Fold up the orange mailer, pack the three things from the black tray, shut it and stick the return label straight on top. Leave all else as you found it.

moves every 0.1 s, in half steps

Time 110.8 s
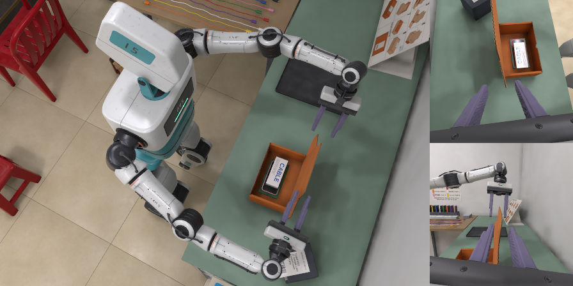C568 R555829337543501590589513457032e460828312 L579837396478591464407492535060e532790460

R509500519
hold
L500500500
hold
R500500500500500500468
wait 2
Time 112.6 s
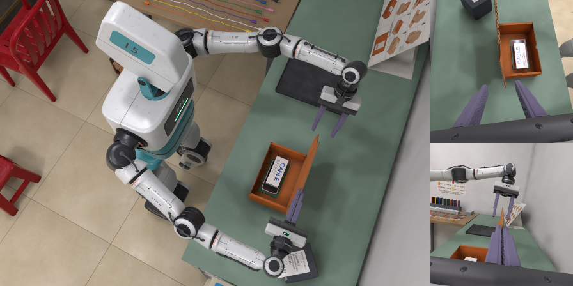C568 R555829340540500592592500460002e461828313 L579837396478591464407491535060e532790460

R472502510480494450500
R469504511479496447500e468530482
R471506512479498445500
R472508510479500445500
R472508510479500445500
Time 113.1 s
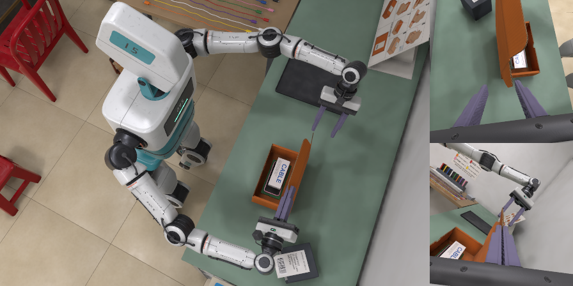C568 R546830344538500593578446469002e452837309 L579837396478591464407491535060e532790460

R474510511479500445500
R476510509479500445500
R479510508479500445500
R484512505479500445500e484516497
R488514505479498445500e489512501
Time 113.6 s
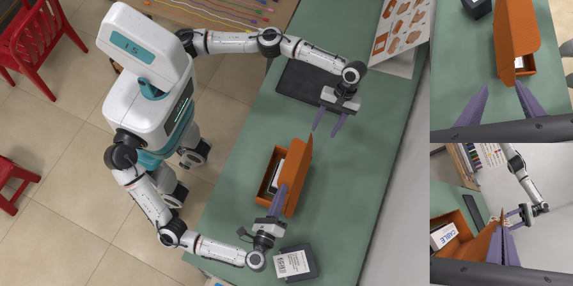C568 R540833346538500593541410483002e446845309 L579837396478591464407491535060e532790460

R490516505479498447500
R491516503477500447500
R491514503479500447500
R495510503485500462500
R497506501492500479500
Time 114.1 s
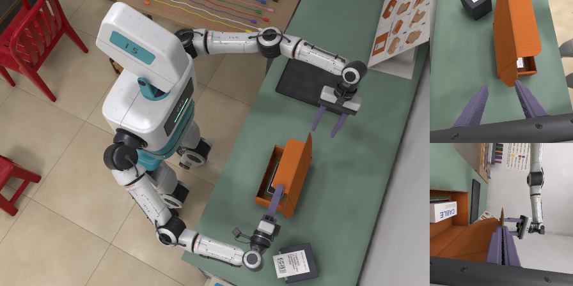C568 R538837347538500593501400500002e444849310 L579837396478591464407492535060e532790460

R500504500494500486500
R500504500495500488500
R499502502494498486500e508506513
R499502502494498486500e517518533
R499498502493498483500e534528557
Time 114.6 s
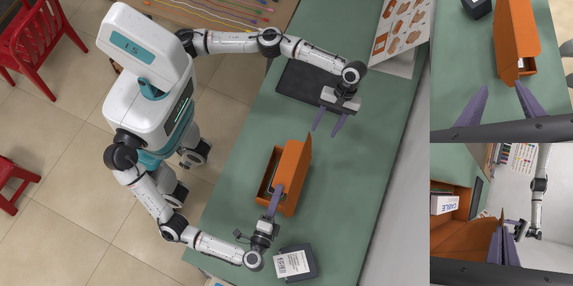C568 R538837347537500593489401505002e446851314 L579837396478591464407492535060e532790460

R500500500494500486500e551532583
R500508500e547520578
R499510502501502498500e522510543
R502500501505500510500e507500511
R507490498513500531500
